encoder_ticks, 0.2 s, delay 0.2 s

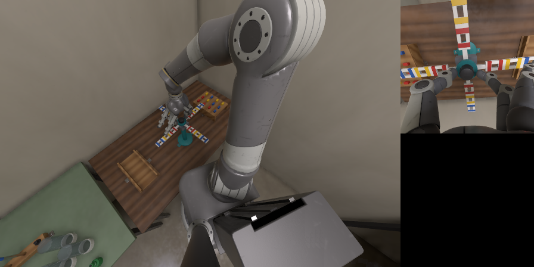R joints 37 15 51 124 -30 55 -101, 469 72 254, 0 0 -100, -35 94 0, 43, tips 0 -34 176, 30 122 159, 0 32 178, -30 122 159. Torso joints 756. Base. Camera 3 133 869, 47 -18 -86, -36 -93 0
2465,2217,2629,3462,1705,2675,901,43,0,-34,176,30,122,159,0,32,178,-30,122,159,756,0,0,2048

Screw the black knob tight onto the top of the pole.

2476,2221,2642,3462,1698,2677,827,43,0,-35,176,30,126,156,0,32,178,-30,126,156,756,0,0,2048
